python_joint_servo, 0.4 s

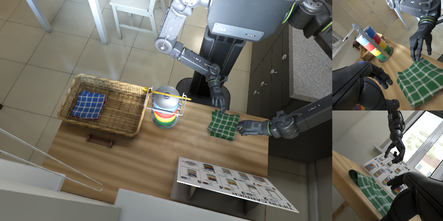R joints -1 22 -83 93 -86 -60 106, 278 46 23, 63 23 -74, 69 26 67, 81, tips 12 -9 104, 20 88 104, 6 88 105, -8 34 55, -18 33 50. L joints 83 51 -120 101 -53 33 102, 419 144 134, 0 -7 -100, 10 99 -7, 29, tips 13 -19 105, 20 -60 106, 6 -60 105, -8 -34 55, -18 -33 50. Torso joints 777. Base. Camera 839 -158 1069, -42 -6 -91, -22 97 4
right.servo_j([-0.017, 0.378, -1.446, 1.617, -1.507, -1.055, 1.847])
right.gripper.move(0.081)
right.move_thumb(0.012, -0.009, 0.104)
right.move_index(0.020, 0.088, 0.104)
right.move_middle(0.006, 0.088, 0.105)
right.move_ring(-0.008, 0.034, 0.055)
right.move_little(-0.018, 0.033, 0.050)
left.servo_j([1.457, 0.889, -2.093, 1.769, -0.917, 0.584, 1.783])
left.gripper.move(0.029)
left.move_thumb(0.013, -0.019, 0.105)
left.move_index(0.020, -0.060, 0.106)
left.move_middle(0.006, -0.060, 0.105)
left.move_ring(-0.008, -0.034, 0.055)
left.move_little(-0.018, -0.033, 0.050)
torso.move(0.777)
base.move(0.000, 0.000, 0.000)

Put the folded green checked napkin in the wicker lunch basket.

right.servo_j([-0.004, 0.370, -1.447, 1.550, -1.529, -1.050, 1.912])
right.gripper.move(0.080)
right.move_thumb(0.012, -0.009, 0.103)
right.move_little(-0.018, 0.033, 0.049)
left.servo_j([1.508, 0.871, -2.130, 1.791, -0.957, 0.578, 1.858])
left.move_thumb(0.013, -0.018, 0.105)
left.move_index(0.020, -0.060, 0.105)
left.move_ring(-0.009, -0.034, 0.055)
